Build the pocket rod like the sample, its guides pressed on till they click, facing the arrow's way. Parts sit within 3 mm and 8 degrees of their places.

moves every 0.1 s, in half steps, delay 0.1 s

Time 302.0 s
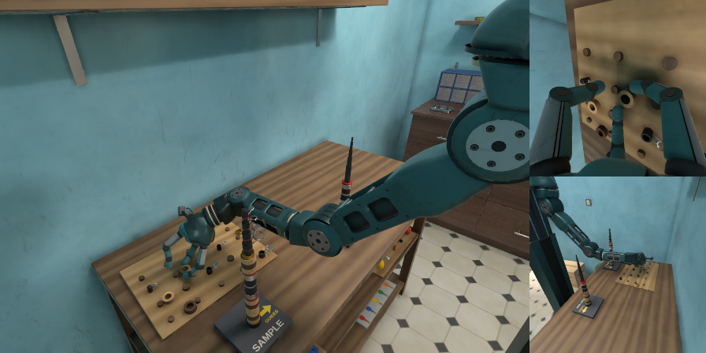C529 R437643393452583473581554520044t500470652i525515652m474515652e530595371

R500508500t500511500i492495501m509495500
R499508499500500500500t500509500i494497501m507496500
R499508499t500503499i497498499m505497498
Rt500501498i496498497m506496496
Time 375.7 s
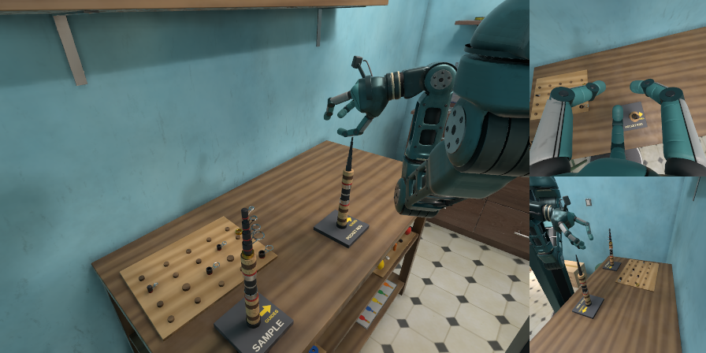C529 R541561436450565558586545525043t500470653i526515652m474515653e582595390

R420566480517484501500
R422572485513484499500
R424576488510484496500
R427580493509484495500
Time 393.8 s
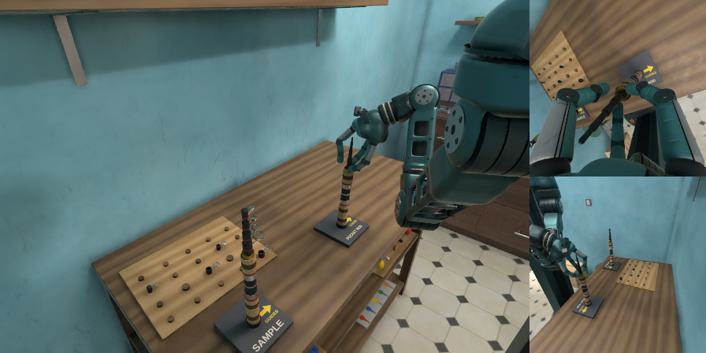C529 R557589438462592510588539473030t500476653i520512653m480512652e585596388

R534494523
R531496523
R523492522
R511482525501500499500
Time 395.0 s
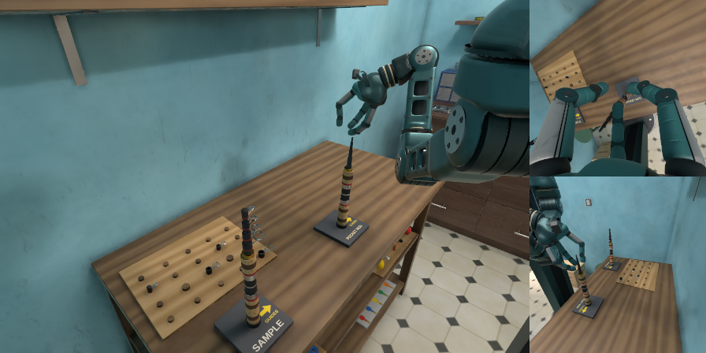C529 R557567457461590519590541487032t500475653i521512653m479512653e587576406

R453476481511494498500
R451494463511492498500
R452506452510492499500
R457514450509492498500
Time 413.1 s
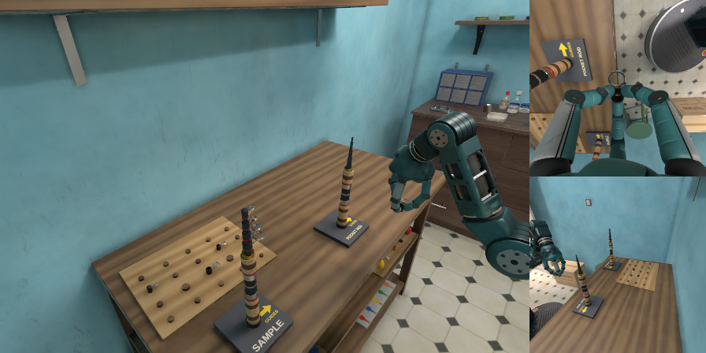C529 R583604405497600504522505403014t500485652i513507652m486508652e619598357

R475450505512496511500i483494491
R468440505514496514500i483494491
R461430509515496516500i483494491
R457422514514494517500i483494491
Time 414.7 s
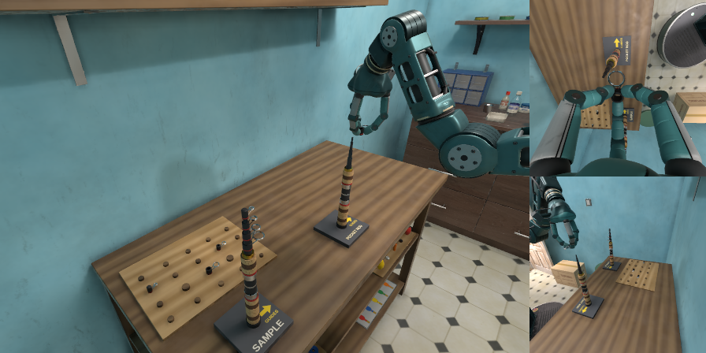C529 R559561429497600504523505403014t500485652i513507652m486508652e596554379

R502500499i483494491
Ri483494491
Ri483494491
Ri483494491
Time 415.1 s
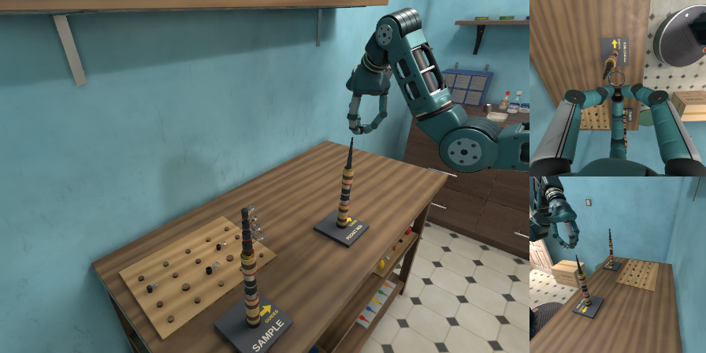C529 R559561430498600504522504403014t500485652i513507652m486508652e596553380

Ri483494491
Ri483494491
Ri483494491
Ri483494491
R497500505t499516491i477491486m521487486
R494502521t499521488i472487480m527484481
R493510532t499521488i472487480
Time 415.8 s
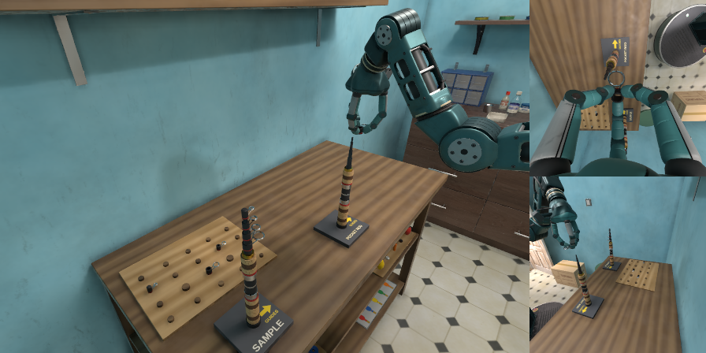C529 R558561431498600504522504403013t500486652i512507652m486508652e596552380

R493526532t499521488i472487480m528484480
R492538525t499520488i472487480
R496546514t499520488i472487480
R500548503t499520488i472487480
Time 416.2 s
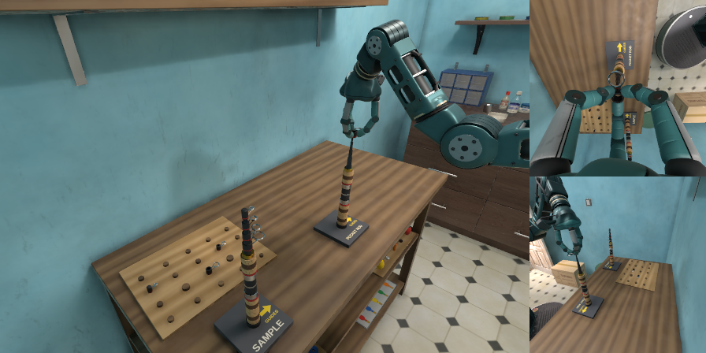C529 R557567437498600503522504403013t500486651i512507651m486508651e597552381

R502544499501500502500t499520489i471488480
R500538500t499520489i471488480
R500536500t499520489i471488480
R500532500t499520489i471488480
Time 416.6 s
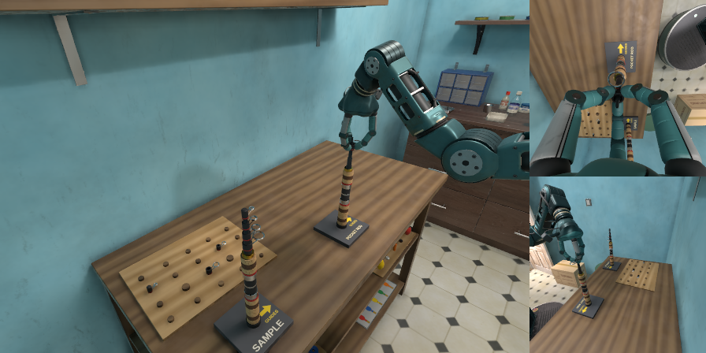C529 R557577437497600504522504403013t500487651i512507651m486508651e600560380

R499524498t499520489i471488480
R499518498t499520489i471488480
R500516500t499520489i471488480
R502514499t499520489i471488480
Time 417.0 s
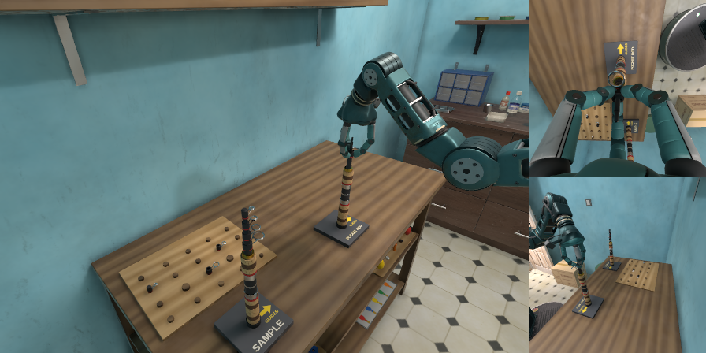C529 R557581437497600504522505403013t500486651i512507652m486508651e600562379

R502510499t499519488i471488480
Rt499519489i472488481
Rt499520489i472488481
Rt499519489i472488481
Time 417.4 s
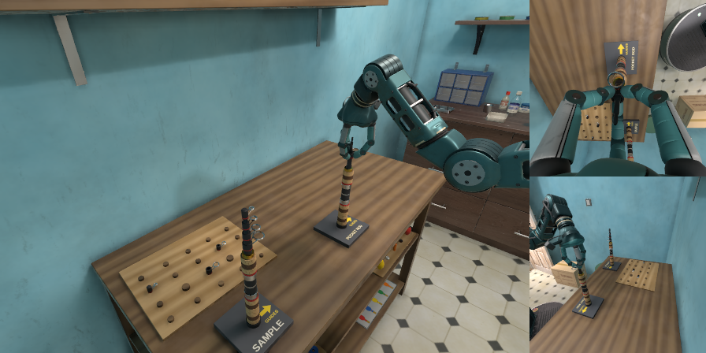C529 R557582437497600505522505403012t500487651i512507651m486508651e600563379

Rt499519489i472488481
Rt499519489i472489481
Rt499519489i472489481
R501506502t499519489i472489481
R503506500t499519489i472489481
R502504499t499519489i472489481
R500504497t499519489i472489481
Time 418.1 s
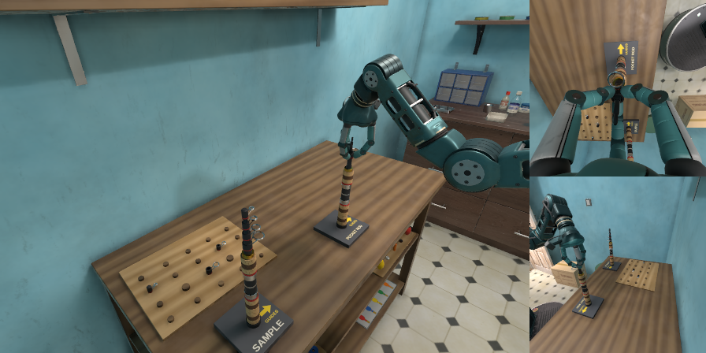C529 R557582437497600504522505403012t500487651i512507651m486508651e600563379

R499504498t499519489i472489481m529484479
R497502500t499519489i472489481
R498500501t499519489i472489481
R498502501t499519489i472489481
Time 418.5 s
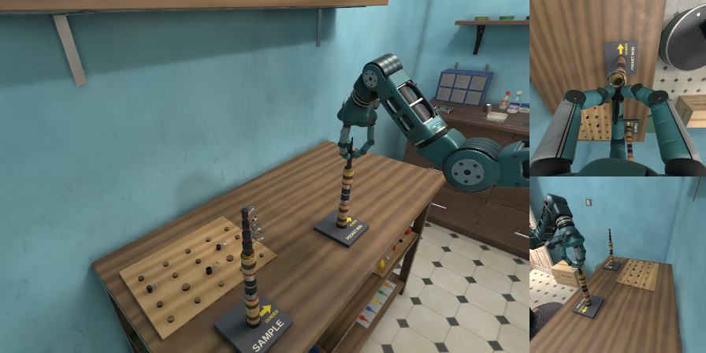C529 R557582437497600504522505403012t500487651i512507651m486508651e600563379

R498500501t499519489i472489481
R500500503t499519489i472489481
R500504503t499519489i472489481
R500506500t499519489i472489481
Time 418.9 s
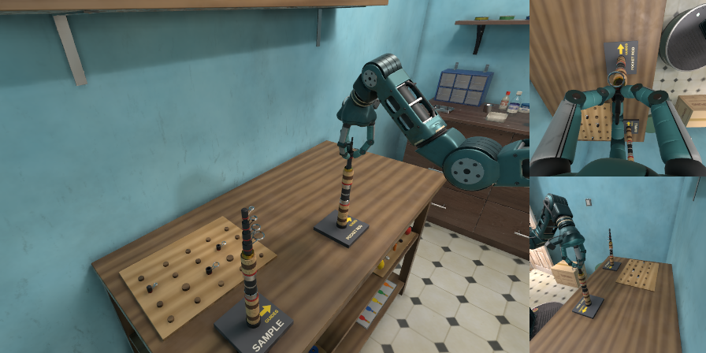C529 R557582437497600504522505403012t500487651i512507651m486508651e600562379

Rt499519489i472489481
R500508500t499519489i472489481
Rt499519489i472490481
R502508499t499519489i472490481
R504506499t499519489i472490481m528484479
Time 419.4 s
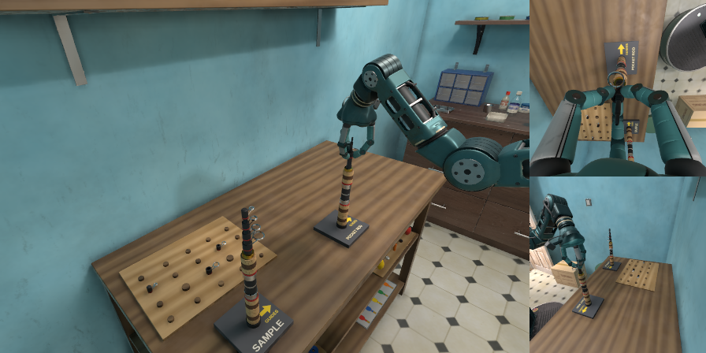C529 R557582437497600504522505403012t500487651i512507651m486508651e600563379

Rt499519489i472490481
R504504499t499519490i472490482m528484480
R500496497t499519489i472490481m529484478
R500498497t499519489i472490481m529484478
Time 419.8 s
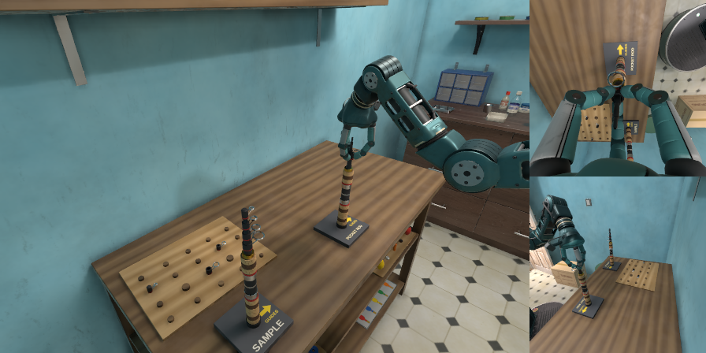C529 R557583437497600504522504403013t500486652i512507651m486508651e601564379

R499502498t499519489i472490482m530483478
R500506500498500501500t499519489i472490481m529484478
R502508499t499519489i472490481m529484478
R502508499t499519489i472490481
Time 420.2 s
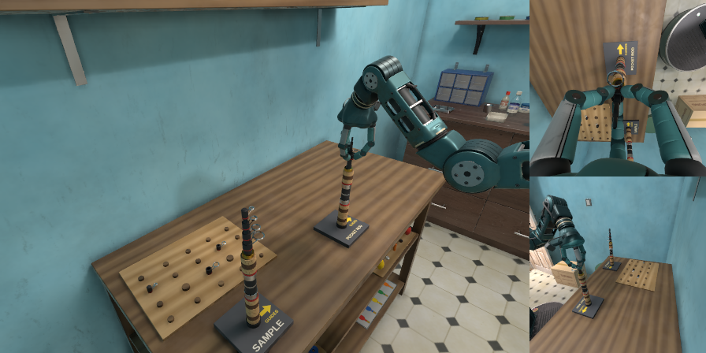C529 R557583437497600504522504403012t500486652i512507651m486508651e601564379

R500508500t499519489i472490482m529484479
R500508500501500502500t499519489i472490482
R502506499t499519489i472490481m529484478
R502506499t499519489i472490481m529484478
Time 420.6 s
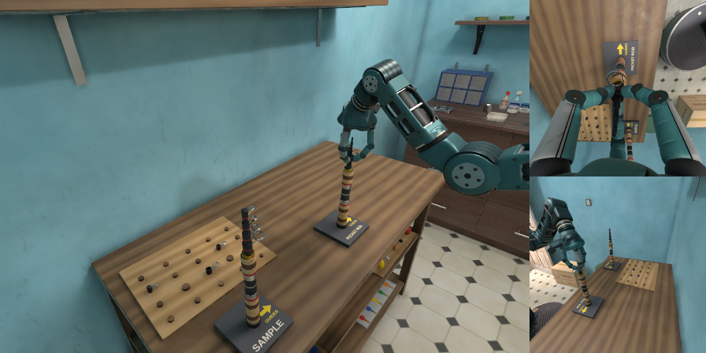C529 R557585437496600504522504403013t500486652i512507651m487508651e601565378

R500508500t499520489i472490482
R500510500t499520489i472490482
R500508500t499519489i472490481
R500506500t499519489i472490482
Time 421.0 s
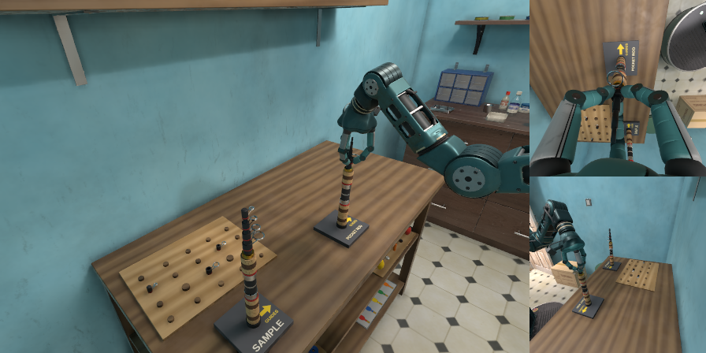C529 R557587437496600504522505403013t500486652i512507651m487508651e602566378

R500506500t499520489i472490482
R500508500t499520489i472490482m529484478
R502508499t499519489i472490482
R502510499t499519489i472490482m529484479
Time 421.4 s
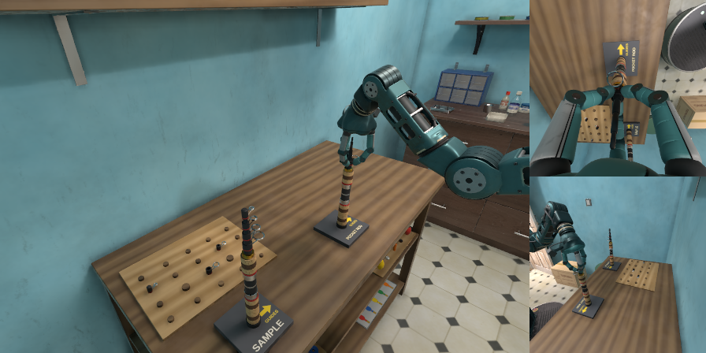C529 R557588437496600504522505403012t500486652i512507651m487508651e602567378

R500512500t499520489i472490482m529484479
Rt499519489i472490482m529484479
Rt499519489i472490482m528484479
Rt499519489i472490482
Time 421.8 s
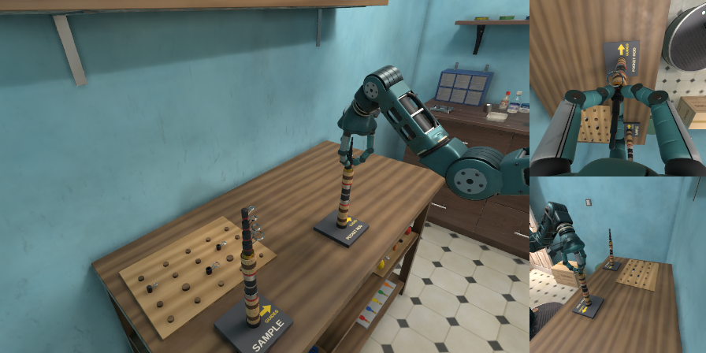C529 R557588437496600505522506403012t500486651i512507651m486508651e602567378

Rt499519489i472490482
Rt499519489i472490482
R498502501500500500500t499519489i472490482
Rt499519489i472490482
Rt499519489i472490482m529484479
Rt499519489i472490482m529484479
Rt499519489i472490482m529484479
R500502500500502500500t499530480i461483467m540478462
R500504500500504500500t499536472i456479454m545474449
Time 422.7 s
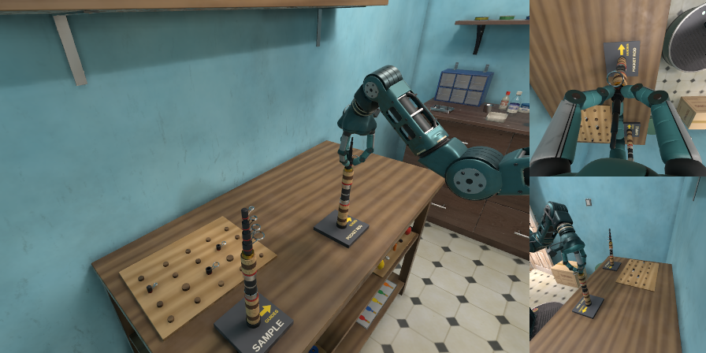C529 R557587437496600505522506403012t500486651i512507651m487508651e602567378

R500504500500506500500t499537471i455478453m545474448
R500504500500508500500t499537471i455478453
R500506500t499537471i455478453
R500510500t499537471i455478453
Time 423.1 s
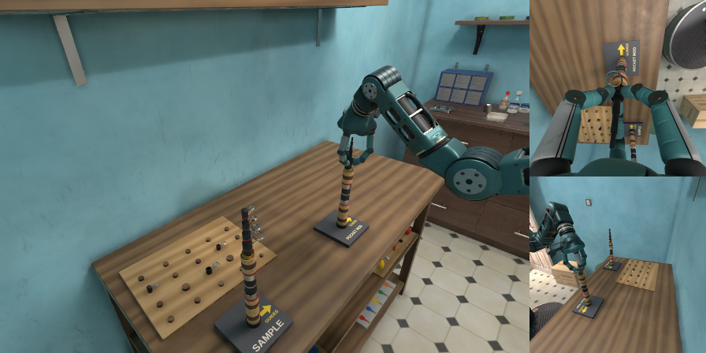C529 R557588437496600505518506402011t500487651i512507651m487507651e602567377

R500516500499502498500t499537471i455478453
R500520500t499537471i455478453
R500524500t499537471i455478453
R500530500497500500500t499537471i455478453
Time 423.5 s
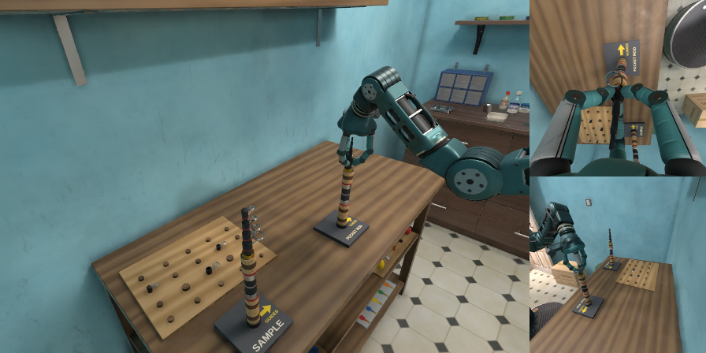C529 R557588437496600506516506402011t500487651i512507651m487507650e601567377

R500534500t499537471i455478454m544475451
R500536500t500538469i457475452m543475453
R498540501
R498546501
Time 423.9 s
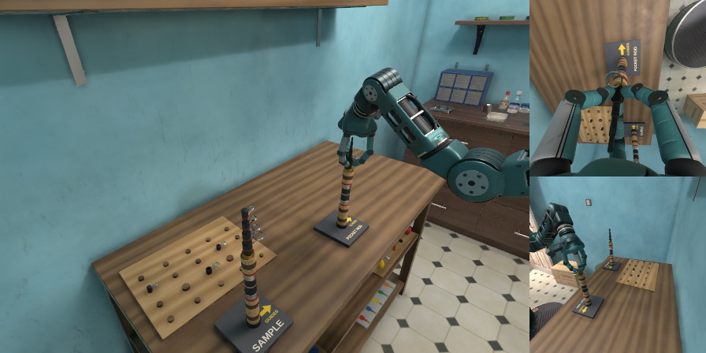C529 R557588437494600506516507402011t500487651i512507650m487507650e602568377

R500550500
R500554500
R498558501
R494508508499500498500
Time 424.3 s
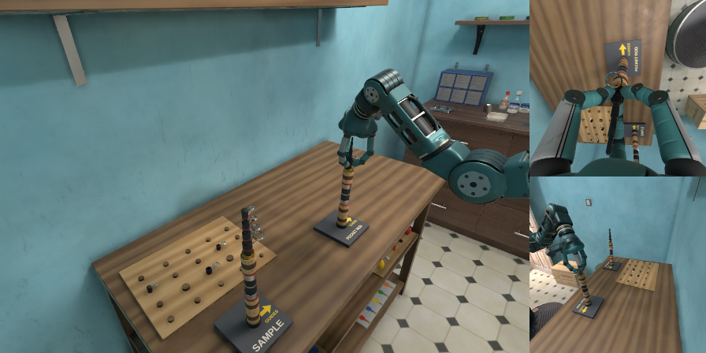C529 R557589437494600507516508402011t500487651i512507650m487507650e602568377

hold
hold
hold
hold
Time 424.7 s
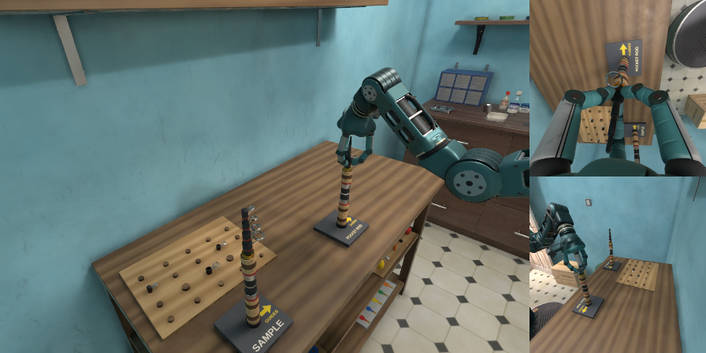C529 R556588437494600507516508402011t500487651i512507650m487507650e602568377

hold
R494510508t500527482i467481473m533481473
R495508507t500507497i491495496m509495496
Rt500499500i500500501m500500501
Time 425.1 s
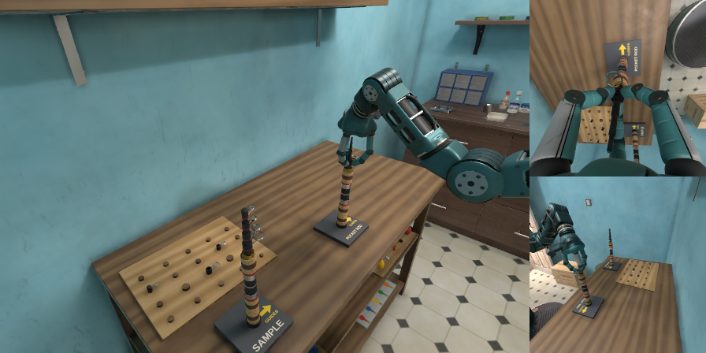C529 R557588437494600507516508402012t500487651i512507650m487507651e602568377

R495508504t500499500m499500500
Rt500498499i500500499m499500499
R497506503t500498500i500500499m499501499
R496494501t500496500i501501498m498501499
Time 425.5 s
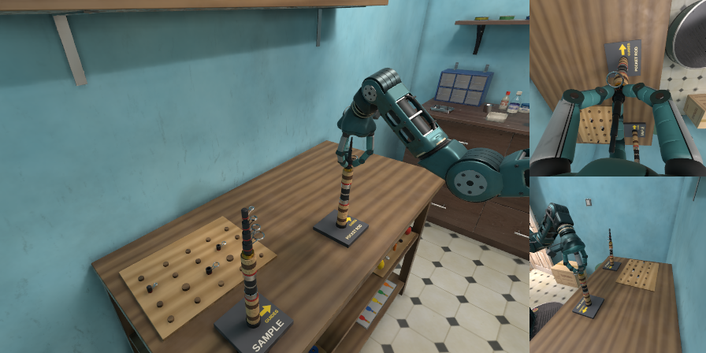C529 R556589438494600507516507402017t500485651i515509652m485509651e602568377

R492482496m498501500
R487466490t500498500
R484454487
R482446484i497498499
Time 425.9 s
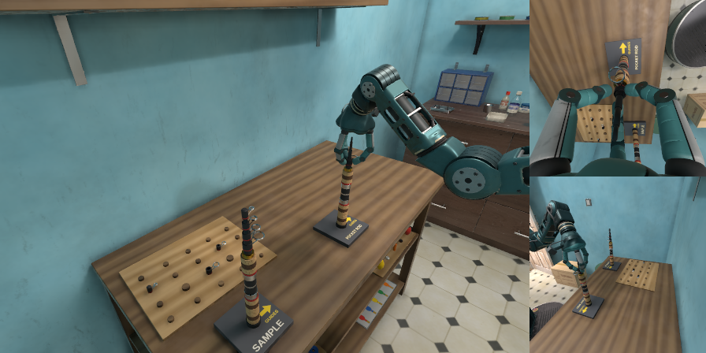C529 R555584437494600507516508402022t500481651i518510650m483510651e599564377

R482448481t500499501i500500501
R483452483505498503500t500497501i502501502m498501501
R487460485512498505500t500497501i503502502
R493468488520496509500t500497501m497501501
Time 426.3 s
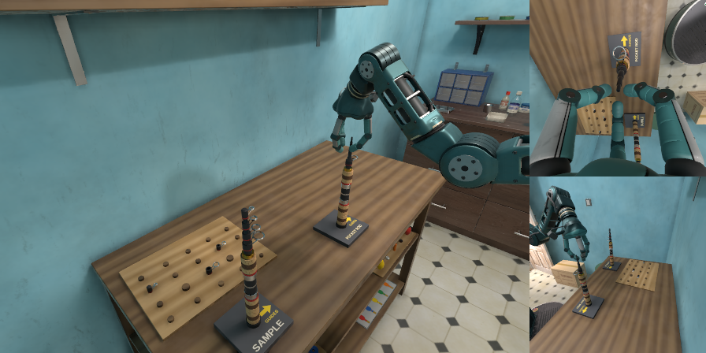C529 R551574433493599508517509402023t500480651i517510651m483510651e596559376

R498476488527494514500i502501501m498501501
R501478489528492518500
R505478491528492518500
R506480492526494520500
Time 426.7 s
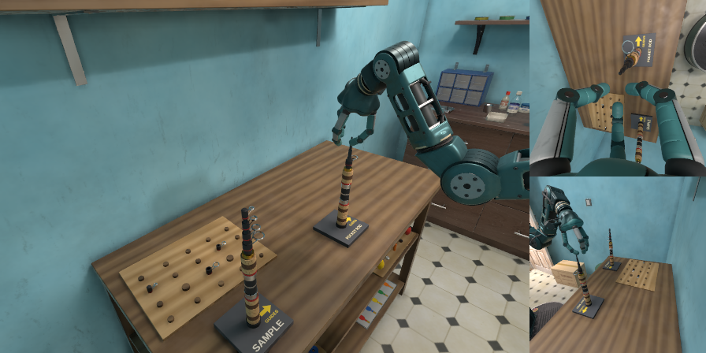C529 R550568431482595526519529406029t500477652i519511652m480511652e597567372

R505480491525494521500
R507480489525494524500
R508480491525494524500
R509480492523492525500
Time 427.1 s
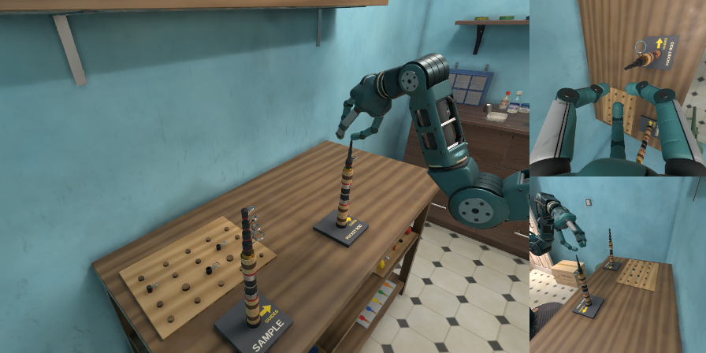C529 R551563430466584542517550415029t500477652i520511653m480511652e601578367

R509480492520492525500
R509480492516494523500
R509478492512496518500
R505486493506498511500
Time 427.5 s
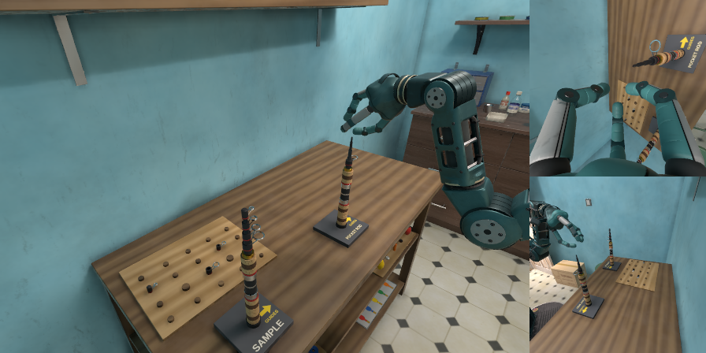C529 R553557428448567553509566425029t500477652i520511653m480511652e608588363

R500496497
hold
hold
B500500499
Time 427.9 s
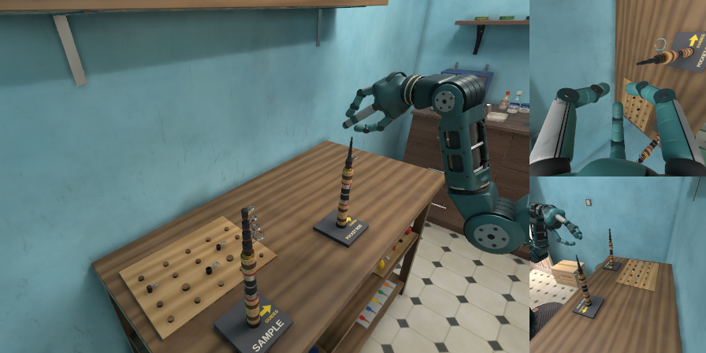C529 R553556427446565554508567426029t500477652i520511653m480511652e609588363

B500500490
B500500474
R503500503 B500500455
B500500443
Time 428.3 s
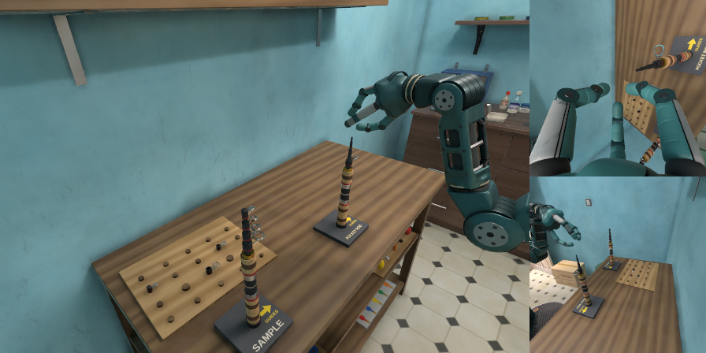C529 R558556433449565556504567426029t500477652i520511653m480511652e612588368

R504500504 B500500438
B500500440
B500500448
B500500462
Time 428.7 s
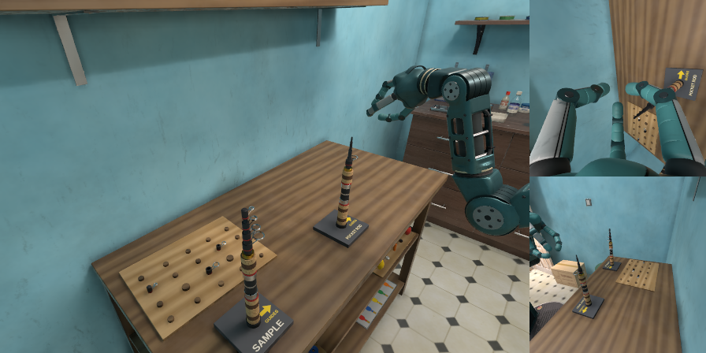C529 R581556453460565564491567426029t500477652i520511653m480511652e621588379

R497500498 B500500480
B503500495
R495500497 B512500502
B524500502
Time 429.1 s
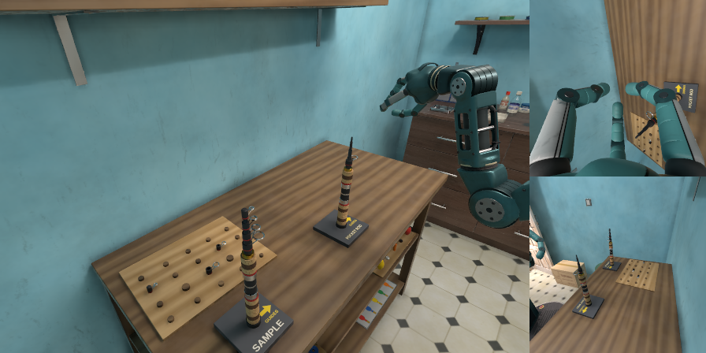C529 R588556458463565567487567427029t500477652i520511653m480511652e623588381

B536500501
B546500501
B555500501
B560500501
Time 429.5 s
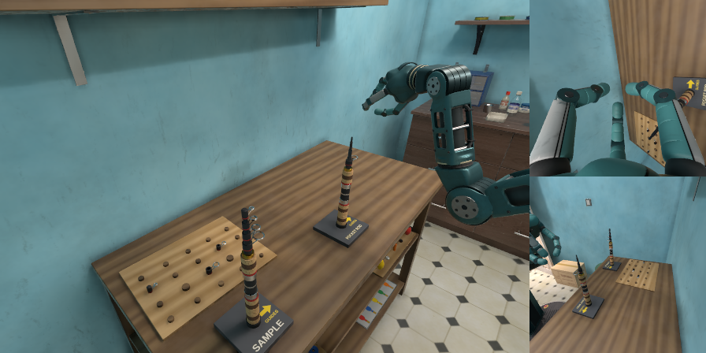C529 R570556463463565566487567427029t500477652i520511653m480511652e603588387

B564500501
B565500501
B564500501
B561500501
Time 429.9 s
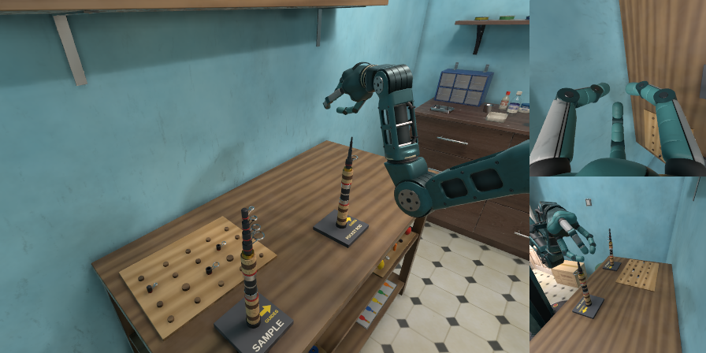C529 R547556470463565566487567427029t500477652i520511653m480511652e583588393

B555500501
B547500501
B538500500
B527500500
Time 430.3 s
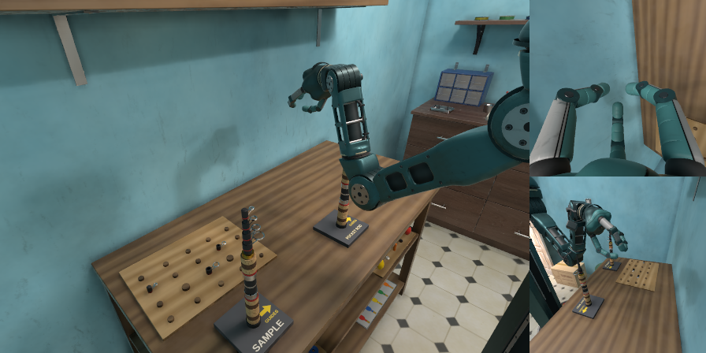C529 R522556477463565566488567427029t500477652i520511653m480511652e559588400

B515500500
B504500503
B499500512
B499500526
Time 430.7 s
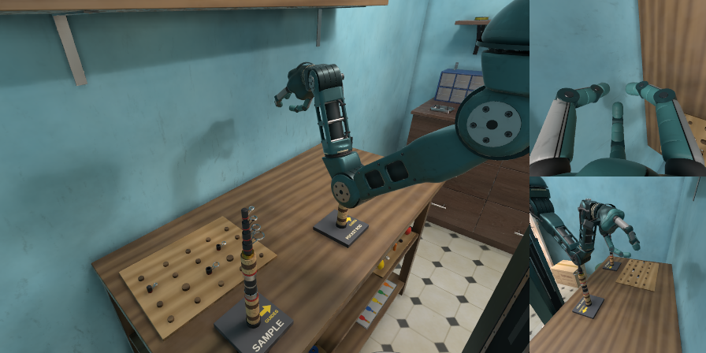C529 R515556479463565566488567427029t500477652i520511653m480511652e552588402

B500500541
R491502498 B500500554
B500500563
B501500569
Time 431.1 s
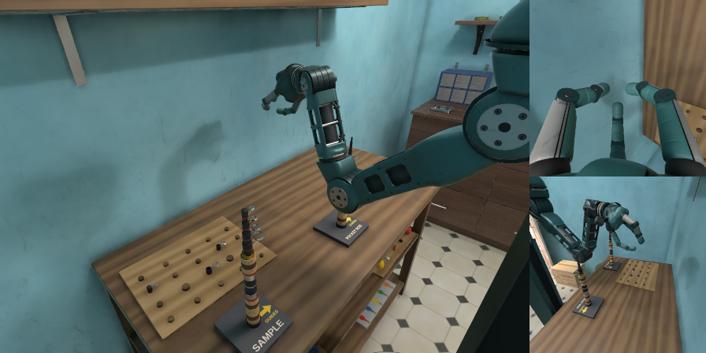C529 R501556468455565561496567426029t500477652i520511653m480511652e546588396

R503498497 B501500573
B500500573
B499500570
B500500563
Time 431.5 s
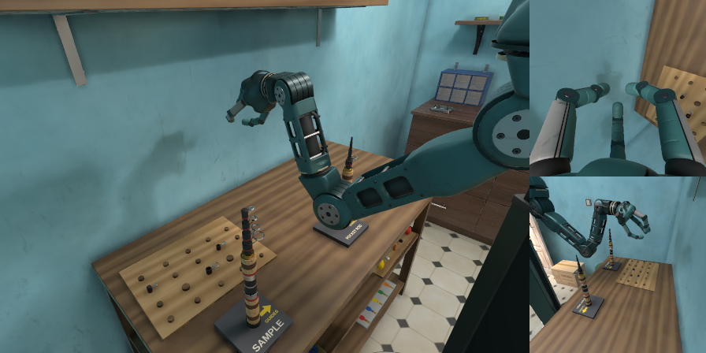C529 R476556442443565551512567427029t500477652i520511653m480511652e536588381

B500500555
B500500543
R501500502 B500500530
R502500504 B500500515
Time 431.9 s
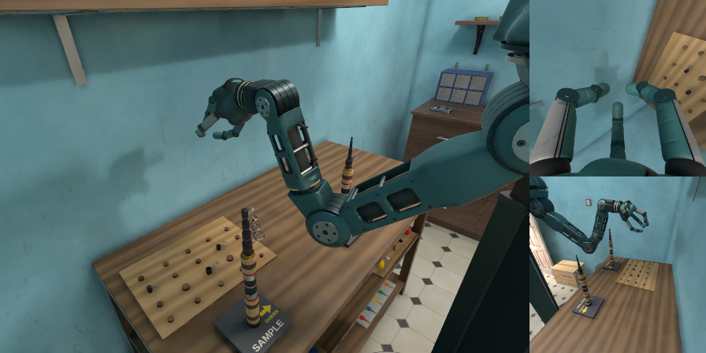C529 R462556419436565540524567430029t500477652i520511653m480511652e531588369

R503500505
hold
hold
hold
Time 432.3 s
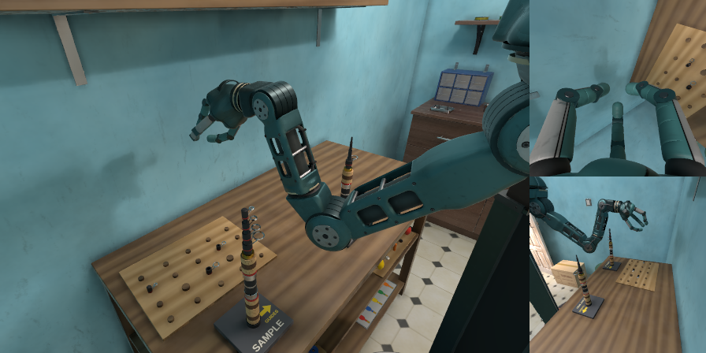C529 R460556416435565539526567431029t500477652i520511653m480511652e530588368

hold
E497500
E482500
E462500
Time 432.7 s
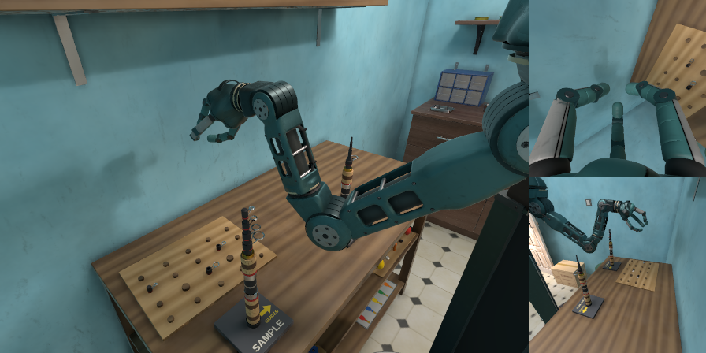C529 R460556416435565539526567431029t500477652i520511653m480511652e530588368

E450500
E458500
hold
hold
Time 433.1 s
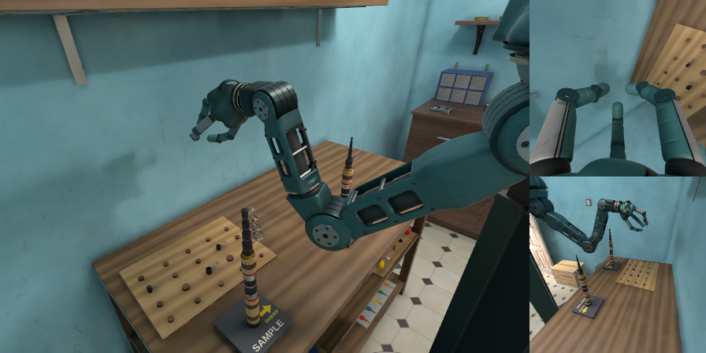C529 R460556416435565539526567431029t500477652i520511653m480511652e530588368

hold
hold
hold
hold
R499516496494500502500t500501500i499499500m501500500
